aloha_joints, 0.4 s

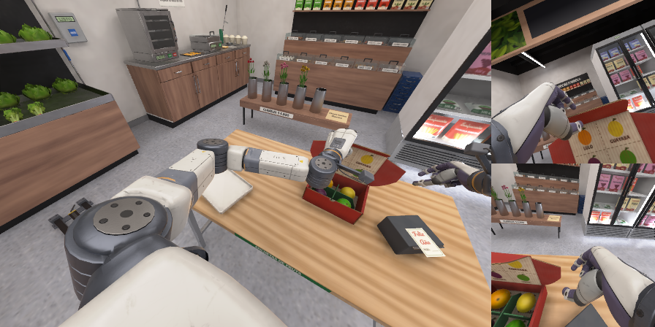R joints 74 28 -65 64 63 -48 50, 778 -117 227, 13 51 -85, 99 -12 8, 25, tips 15 19 124, 15 74 125, 7 44 74, -10 40 66, -21 39 59. L joints 66 35 -78 103 -24 -66 104, 708 105 293, 85 -13 -51, -53 -20 -82, 16, tips 15 -25 125, 15 -67 126, 7 -45 66, -10 -42 57, -22 -40 53. Torso joints 673. Base. Head 43 42. Camera 111 56 631, 54 50 -67, 68 -73 0
[1.147, 0.616, -1.355, 1.793, -0.417, -1.151, 1.807, 0.17, 0.015, -0.025, 0.125, 0.015, -0.067, 0.126, 0.007, -0.045, 0.066, -0.010, -0.042, 0.057, -0.022, -0.040, 0.053, 1.288, 0.489, -1.140, 1.125, 1.107, -0.836, 0.878, 0.26, 0.015, 0.019, 0.124, 0.015, 0.074, 0.125, 0.007, 0.044, 0.074, -0.010, 0.040, 0.066, -0.021, 0.039, 0.059, 0.673, 0.000, 0.000, 0.000, 0.749, 0.740]

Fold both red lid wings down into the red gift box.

[1.279, 0.819, -1.289, 1.815, 0.207, -0.945, 1.638, 0.26, 0.015, -0.019, 0.124, 0.015, -0.075, 0.125, 0.007, -0.044, 0.074, -0.010, -0.041, 0.065, -0.021, -0.039, 0.057, 1.287, 0.444, -1.100, 1.048, 1.118, -0.748, 0.861, 0.26, 0.015, 0.019, 0.124, 0.015, 0.075, 0.125, 0.007, 0.044, 0.073, -0.010, 0.041, 0.065, -0.021, 0.039, 0.060, 0.672, 0.000, 0.000, 0.000, 0.748, 0.740]
